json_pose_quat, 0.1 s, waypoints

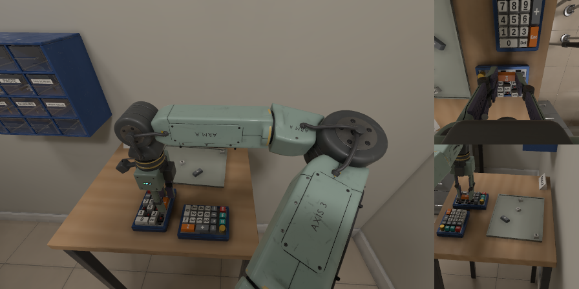R 560 109 74, 1 0 -100, -98 18 -1, 34. Base. Camera 242 -8 510, 78 -8 -62, -10 -100 0
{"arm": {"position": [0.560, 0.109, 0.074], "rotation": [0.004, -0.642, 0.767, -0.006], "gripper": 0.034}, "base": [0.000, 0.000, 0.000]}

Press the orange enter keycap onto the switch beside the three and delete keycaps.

{"arm": {"position": [0.536, 0.120, 0.070], "rotation": [0.001, -0.652, 0.759, -0.003], "gripper": 0.029}}
